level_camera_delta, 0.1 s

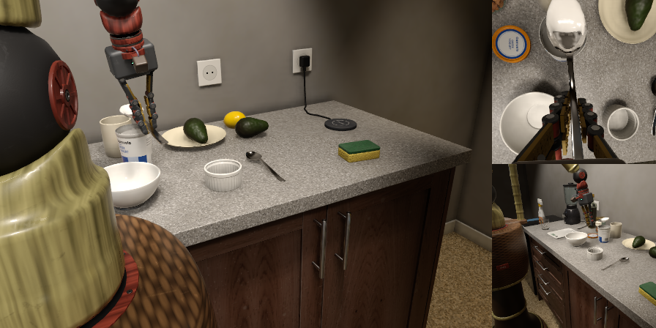R -235 284 905, 4 98 21, 87 -13 47, 12. Camera 445, -1 40 92, 100 3 0

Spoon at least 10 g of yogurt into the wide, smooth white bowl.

R500499500500500500488
